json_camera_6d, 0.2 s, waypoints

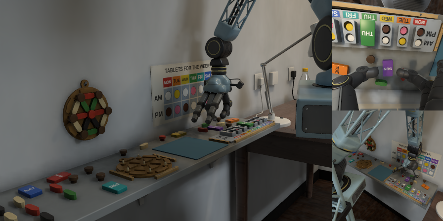R 208 33 1340, 2 99 14, -63 12 -76, 42, tips 0 -33 158, 30 124 157, 0 31 160, -30 125 157. Camera 340, -4 -98 -19
{"arm": {"position": [0.208, 0.033, 1.340], "rotation": [0.774, 0.076, -0.629, -0.633, 0.121, -0.765], "gripper": 0.042, "thumb": [0.000, -0.033, 0.158], "index": [0.030, 0.124, 0.157], "middle": [0.000, 0.031, 0.160], "ring": [-0.030, 0.125, 0.157]}}

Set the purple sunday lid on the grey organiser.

{"arm": {"position": [0.201, 0.037, 1.342], "rotation": [0.778, 0.078, -0.623, -0.628, 0.114, -0.770], "gripper": 0.042, "thumb": [0.000, -0.033, 0.158], "index": [0.030, 0.124, 0.157], "middle": [0.000, 0.032, 0.160], "ring": [-0.030, 0.126, 0.156]}}
